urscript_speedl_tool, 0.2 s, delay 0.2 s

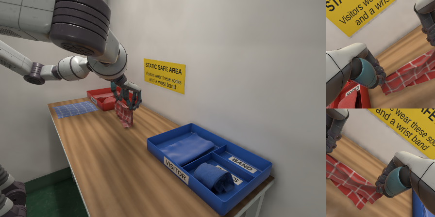R -172 353 942, -1 100 -1, 77 1 64, 0, tips 20 48 154, 29 62 155, 5 59 154. L -283 350 1098, -1 100 -1, -84 -1 -54, 0, tips 20 -48 154, 30 -62 155, 5 -60 154. Base. Camera 477, 0 36 93, 100 -1 0

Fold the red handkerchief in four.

speedl(in_tool([-0.001, 0.002, 0.001, 0.00, 0.00, 0.00]), a=5) # right
rq_move(255) # right
set_thumb([0.000, 0.000, 0.000]) # right
set_index([0.000, 0.000, 0.000]) # right
set_middle([0.000, 0.000, 0.000]) # right
speedl(in_tool([0.000, -0.003, 0.002, 0.00, 0.00, 0.00]), a=5) # left
rq_move(255) # left
set_thumb([0.000, 0.000, 0.000]) # left
set_index([0.000, 0.000, 0.000]) # left
set_middle([0.000, 0.000, 0.000]) # left
set_base([0.000, 0.000, 0.00])
